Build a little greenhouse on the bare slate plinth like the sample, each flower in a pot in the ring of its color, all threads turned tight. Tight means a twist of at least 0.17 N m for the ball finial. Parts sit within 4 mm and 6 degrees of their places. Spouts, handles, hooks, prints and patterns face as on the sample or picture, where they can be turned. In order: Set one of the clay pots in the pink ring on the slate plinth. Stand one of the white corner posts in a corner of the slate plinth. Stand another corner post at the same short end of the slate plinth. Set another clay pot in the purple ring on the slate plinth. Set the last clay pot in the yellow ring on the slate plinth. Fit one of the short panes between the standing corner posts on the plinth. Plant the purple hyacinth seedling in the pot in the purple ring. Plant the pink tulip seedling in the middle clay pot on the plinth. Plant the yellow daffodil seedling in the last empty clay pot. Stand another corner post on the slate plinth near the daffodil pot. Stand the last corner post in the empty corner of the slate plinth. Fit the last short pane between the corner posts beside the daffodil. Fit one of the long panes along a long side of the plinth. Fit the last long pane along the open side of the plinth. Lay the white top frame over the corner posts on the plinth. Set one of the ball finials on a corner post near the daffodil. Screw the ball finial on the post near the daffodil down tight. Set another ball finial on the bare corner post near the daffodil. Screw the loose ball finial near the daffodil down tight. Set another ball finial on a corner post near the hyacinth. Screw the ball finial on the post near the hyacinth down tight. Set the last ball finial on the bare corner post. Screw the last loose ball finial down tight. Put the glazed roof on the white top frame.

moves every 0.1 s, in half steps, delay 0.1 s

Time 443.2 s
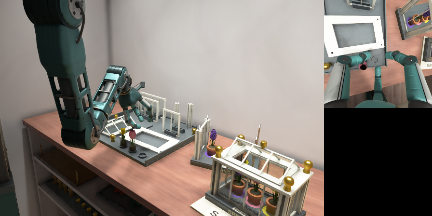C520 R481608501541591509527497404041t500471653i525514652m475515652e444584422

R465512505515534552500
R472510503511528545500
R478508502507522535500
R484506500506514525500
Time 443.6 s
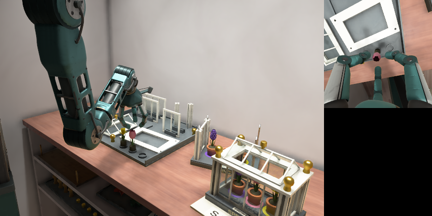C520 R474611502510599513503512401041t500471653i525514652m475515652e446584422

R490504499505508516500
R497502499502504508500
hold
R500500500
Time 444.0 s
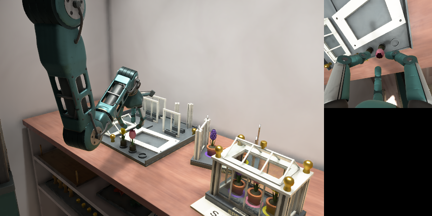C520 R472611502500599515496515401041t500471653i525514652m475515652e446584421

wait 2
R500512500
R502528499498500501500
R502550499
R500562500
